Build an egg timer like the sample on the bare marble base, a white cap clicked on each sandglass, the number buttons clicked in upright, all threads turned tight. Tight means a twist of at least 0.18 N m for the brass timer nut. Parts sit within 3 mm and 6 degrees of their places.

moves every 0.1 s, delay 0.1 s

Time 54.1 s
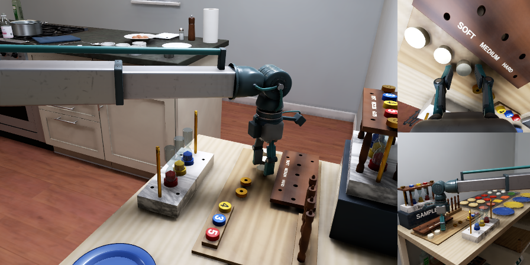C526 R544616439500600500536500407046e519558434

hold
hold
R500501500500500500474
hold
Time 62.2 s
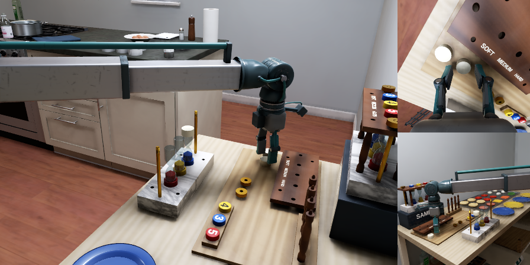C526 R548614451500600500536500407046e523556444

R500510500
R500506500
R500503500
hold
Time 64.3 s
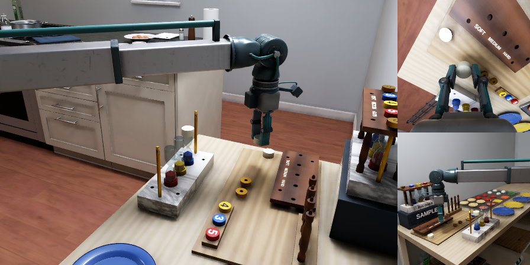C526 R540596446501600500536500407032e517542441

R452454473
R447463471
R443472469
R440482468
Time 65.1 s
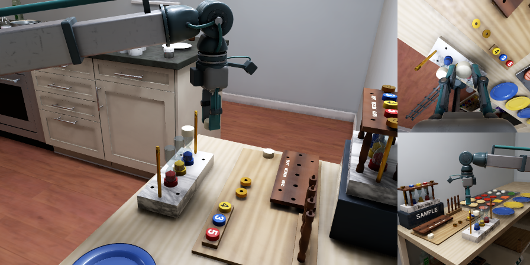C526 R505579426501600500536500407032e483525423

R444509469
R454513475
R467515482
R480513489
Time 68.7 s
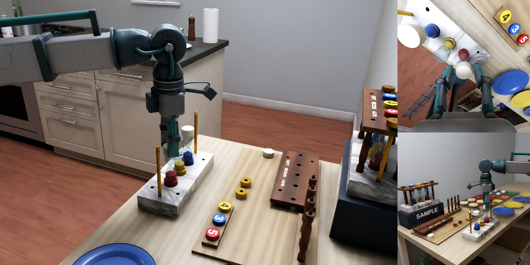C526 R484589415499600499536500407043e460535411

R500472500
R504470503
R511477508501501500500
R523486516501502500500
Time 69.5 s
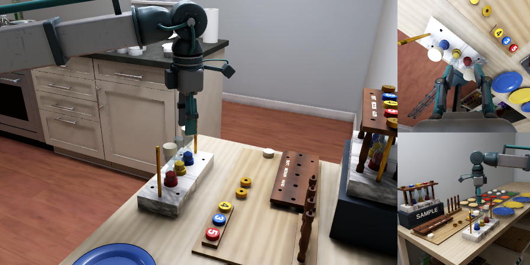C526 R496579423499600500532500405043e470526417

R558500539500505500500
R558503540500505500500
R557508539500505499500
R555516538500505499500
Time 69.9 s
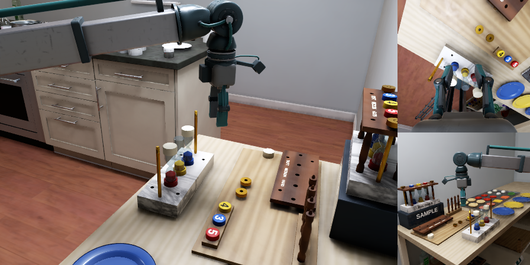C526 R514579436499600499527500404046e488525429

R552526536501504499500
R549535534501504500500
R546542531501504500500
R544546530500504499500
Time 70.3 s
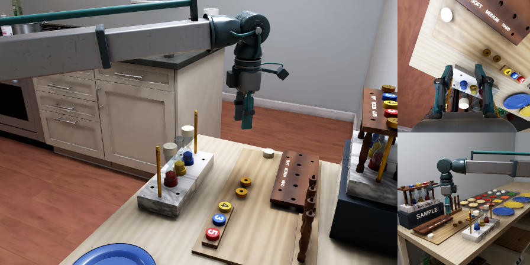C526 R531587447499600500522500402046e505531440

R542548529500504499500
R540548528500503499500
R538545526500503500500
R532539522500503500500
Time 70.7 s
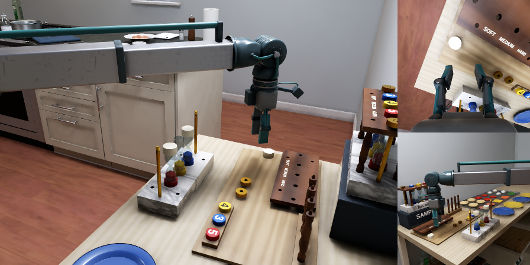C526 R544603457500600500518500402046e519544449

R524529517
R515519511
hold
hold
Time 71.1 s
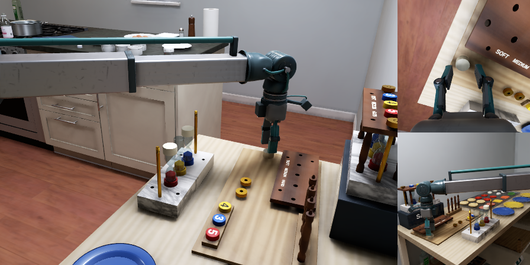C526 R552612462499600500516500401046e528554455

hold
hold
R500505500
R499510500
R499514500
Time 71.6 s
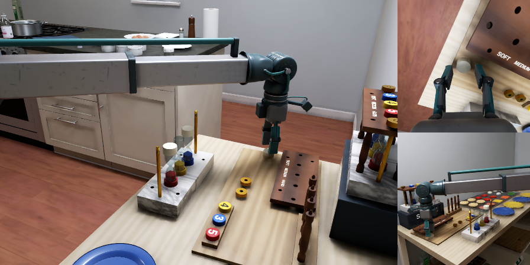C526 R552612462500600500516500401046e528555455

R499514500
R500511500
R500507500
hold
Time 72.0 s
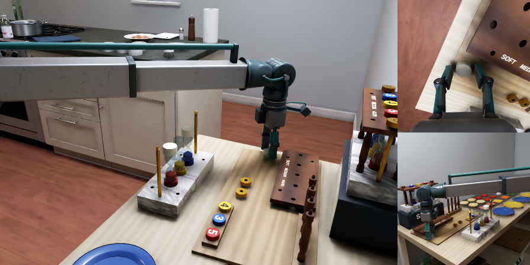C526 R552617462500600500516500401046e528559455

hold
R500500500500500500474
hold
hold
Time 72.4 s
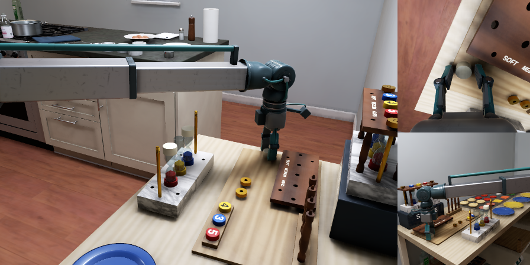C526 R552618462500600500516500401046e528559455

hold
hold
hold
hold
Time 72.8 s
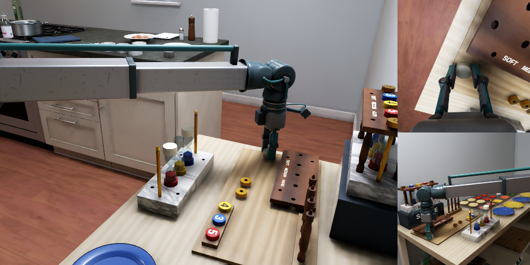C526 R552617462500600500516500401032e528559455

hold
R500497500
R500490500
R497478499
R492463496500499500500
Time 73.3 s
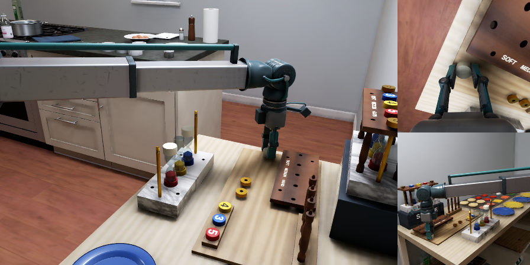C526 R552616462500600500516500401032e528559455

R484452492500498500500
R476445487500497500500
R468443482500496500500
R462445479500494500500
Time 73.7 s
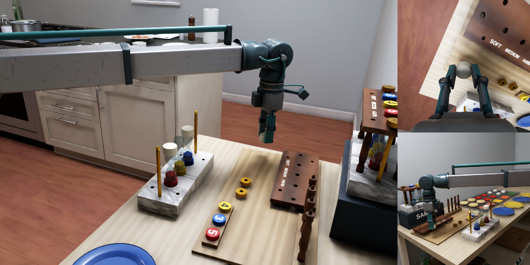C526 R547601460500600500518500402032e524547453

R456448476500494500500
R452453474500493500500
R448461471500493500500
R444469469500492500500
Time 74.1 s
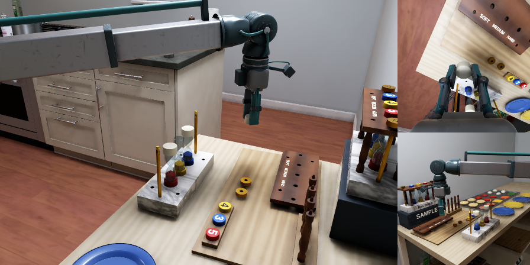C526 R533585452500600500525500403032e511532446

R441480467500492501500
R438489466500491501500
R437496466500491501500
R436499466500491500500
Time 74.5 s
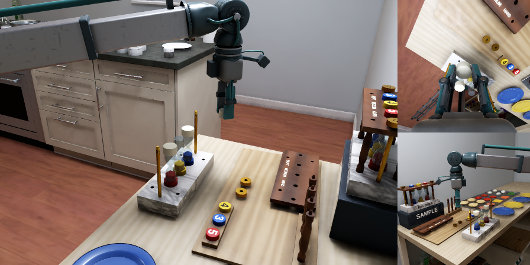C526 R514578441500600500534500406032e493525436

R439504467500491500500
R444511469500492500500
R455517475499493500500
R468518483
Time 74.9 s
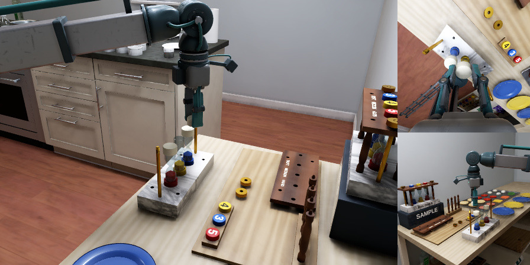C526 R495580431500600501542500409032e473526426

R481514489
R491509495500499500500
R496504498
hold
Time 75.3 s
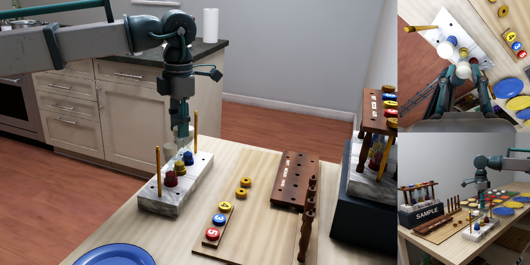C526 R489584427500600500545500411032e465530422

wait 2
R500502499
R500504499501500500500
R500506499
R500506500
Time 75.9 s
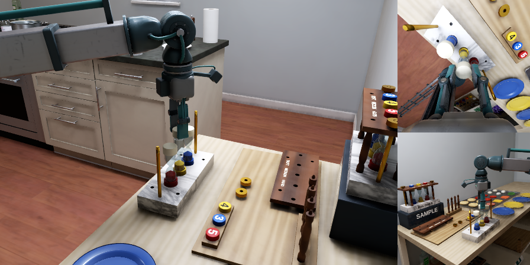C526 R489585427500600500545500411032e464531421

R500507500
R500509500
R500512500
R500514500
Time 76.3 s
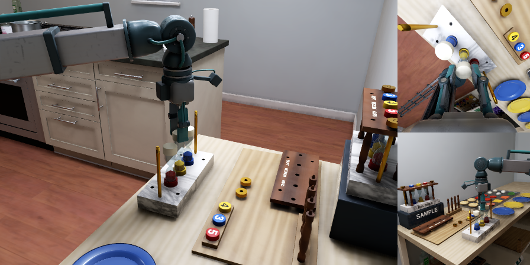C526 R489587427500600501545501411032e464533421

R500515500
R499514500
R500514500
hold
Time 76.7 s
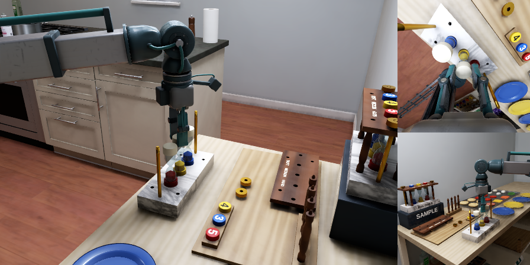C526 R489589427501600501545500411032e464535421

R501507500
R500501500
R500499501
hold
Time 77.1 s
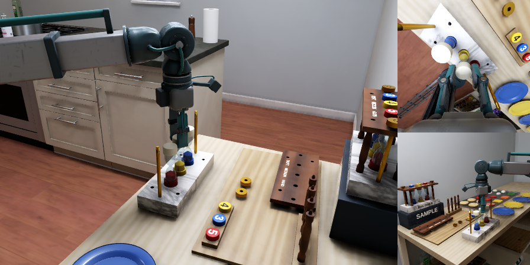C526 R489590427501600501545501411032e464536421

hold
hold
hold
R500500499500500500511
hold
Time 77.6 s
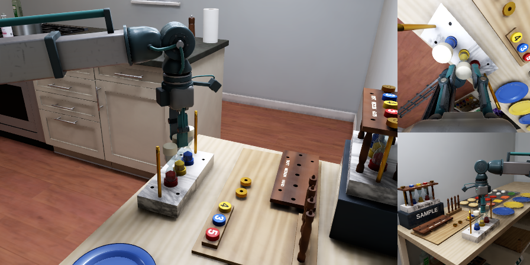C526 R489590427500600501545501411032e464535421

hold
R500500500
R500499500
R500493500
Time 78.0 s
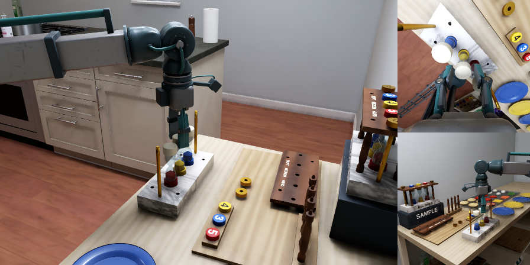C526 R489590427500600501545501411043e464535421

R500485500
R501473500
R504466498
R514470492
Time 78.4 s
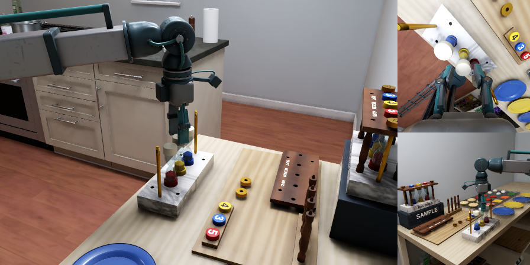C526 R489586427500600501545501411043e464532421

R526480484499499500496
R541490475499498500500
R552496468500497500490
R559499463500497500500
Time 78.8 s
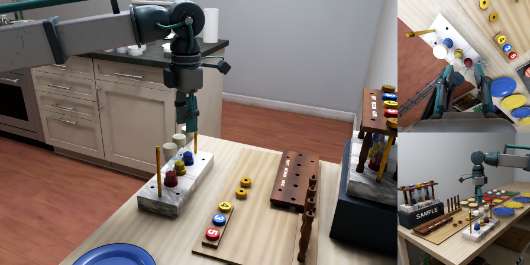C526 R495578423501600500546500411040e471525418

R563500461500497500495
R564500460500497500500
R564500460500497500497
R564500460500497500500
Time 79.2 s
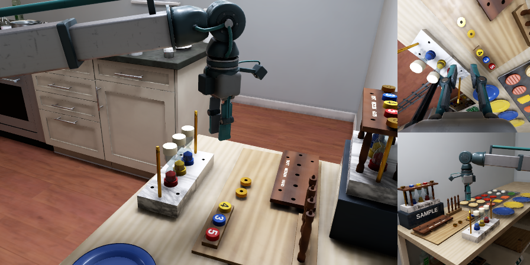C526 R515578411500600501549501413028e490525408

R564500460499497500500
R564500460
R563501460499497500500
R560506462
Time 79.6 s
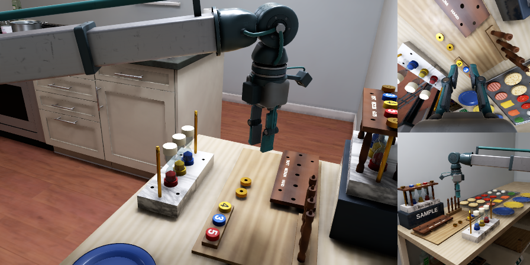C526 R535578399500600500552501414025e511524398

R554511466500498500500
R542515475500498499500
R528515483
R515511491
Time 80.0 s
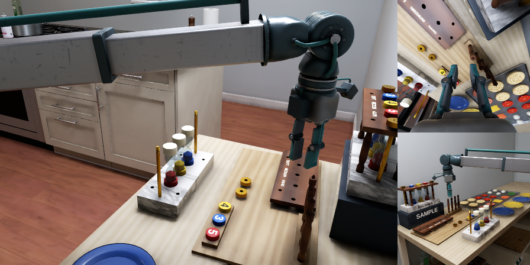C526 R553581388499600500554501416025e529526388

hold
hold
hold
hold
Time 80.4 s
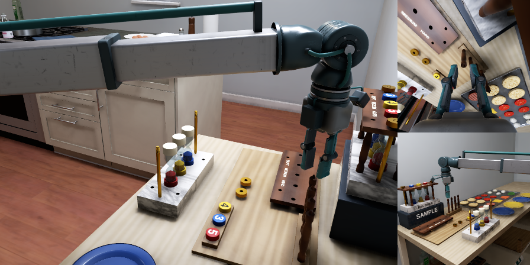C526 R557583386500600500555500416025e532529386

R500505500
R500510500
R500517500
R500521500
R500521500
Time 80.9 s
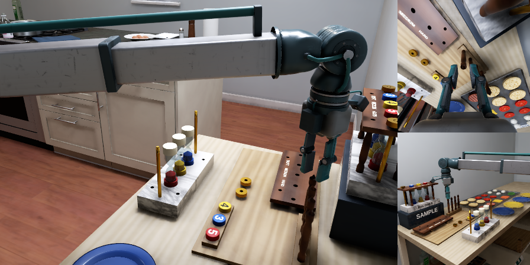C526 R557586386500600500555500416025e532531386

R500518500
R500513500
hold
hold
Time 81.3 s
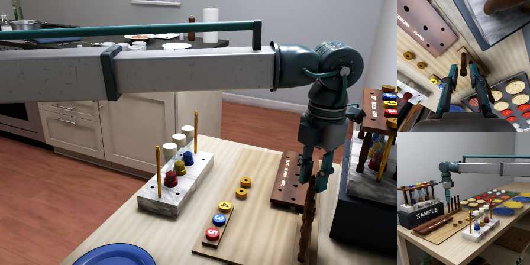C526 R557592386500600500555500416025e532536386

R500501500
R500500500500500500475
hold
R500500500
hold
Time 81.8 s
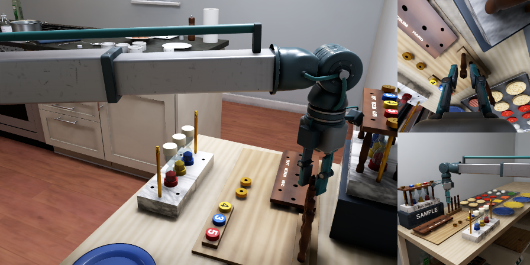C526 R557593386500600500555500416025e532537386

hold
hold
hold
hold
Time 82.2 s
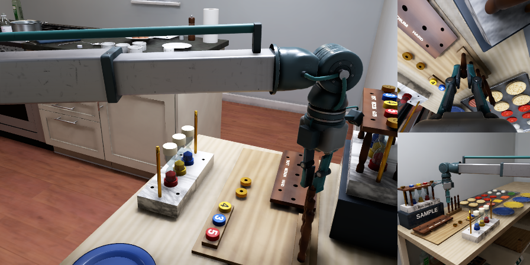C526 R557593386500600500555500416013e532537386

R500496500
R500490500
R500476500
R499460500
R496446503500502500500
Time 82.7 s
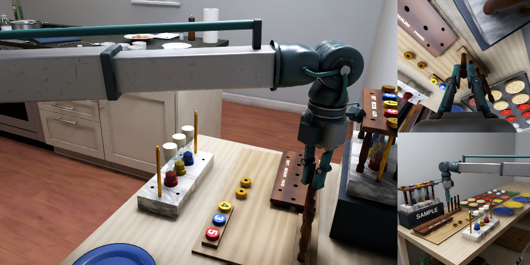C526 R557590386500600500555500416013e532535386

R491436508500504500500
R483435516500508501500
R475437524500511501500
R467446532500515500500
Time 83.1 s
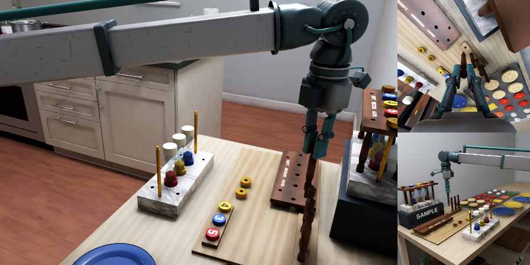C526 R555572388500600500551500414013e530518388

R459456539500519500500
R453469544500522500500
R450481548500524500500
R448491550500524501500
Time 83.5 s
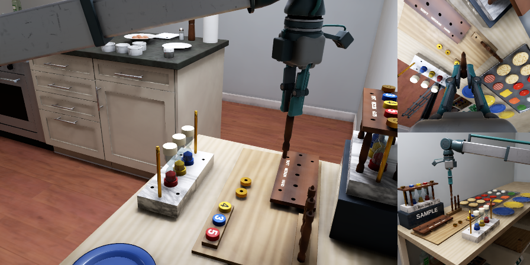C526 R543556399500600500534500406013e518505398

R447496551500525501500
R446498551501525500500
R446499551501525500500
R446500552501525500500
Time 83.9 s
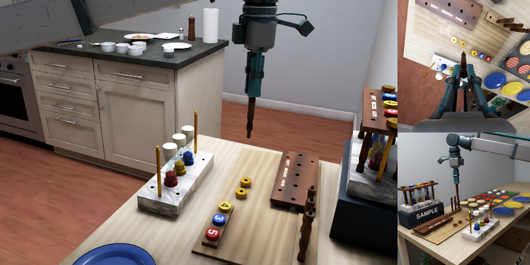C526 R526554415500600500508500400013e502503412

R446501552500525501500
R446501551500525501500
R446501551500525500500
R448506549500524500500
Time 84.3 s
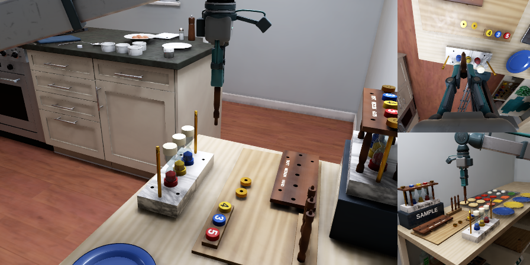C526 R508554431500600500480500402013e485503426

R451515546501523500500
R460531538501519500500
R472548527501514500500
R484560516
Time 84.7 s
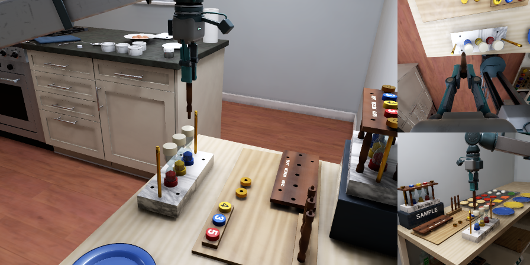C526 R492558446500600500456500410013e469507438

R493565507
R497559503
R499545500
R500529500500500500500
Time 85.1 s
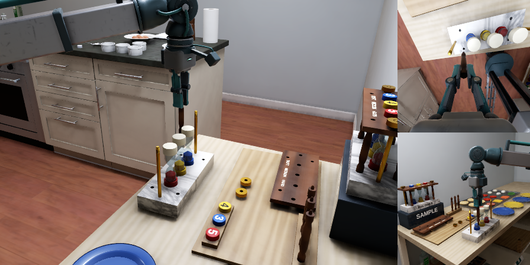C526 R488577449500600500450500413013e465524441

R500515500
hold
hold
hold
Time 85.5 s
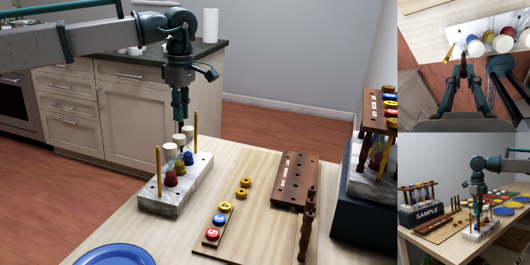C526 R488584449500600500450500413013e465530441

hold
R500501499
R500503499
R499505499
R499506500
R500507500
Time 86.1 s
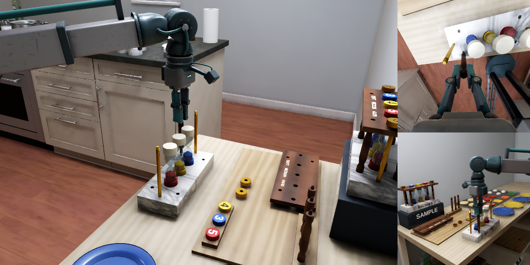C526 R488585449500600500450500413013e465531441

R500507500
R500508500
R500508500
R500508500
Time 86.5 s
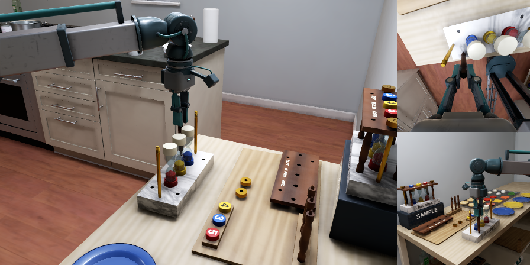C526 R488588449500600500450500413013e465533441

R500508500
R500508500
R500507500
hold
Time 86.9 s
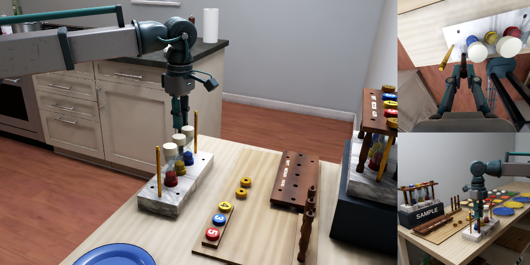C526 R488590449500600500450500413013e465535441

hold
hold
R500500500500500500510
hold
hold
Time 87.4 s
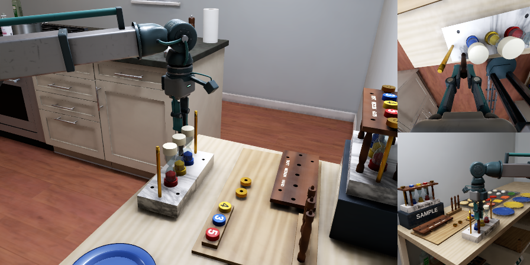C526 R488591449500600500450500413013e465536441

hold
hold
hold
hold
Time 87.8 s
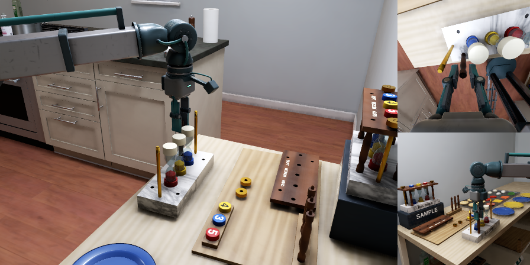C526 R488591449500600500450500413023e465536441

R500495500
R500487500
R500472500
R501458499
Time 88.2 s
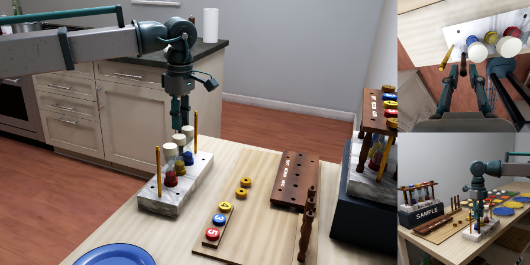C526 R488589449500600500450500413023e465535441

R506453493500502500500
R513456485500504500500
R524469472500508500500
R535483460500511501500
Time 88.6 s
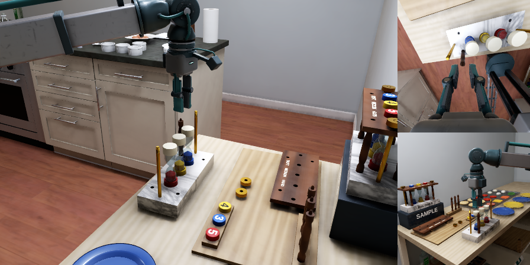C526 R491575447500600500448500414023e466524440

R543493451500513500500
R547498446500514500500
R548500445500514500500
R549500444500515500503
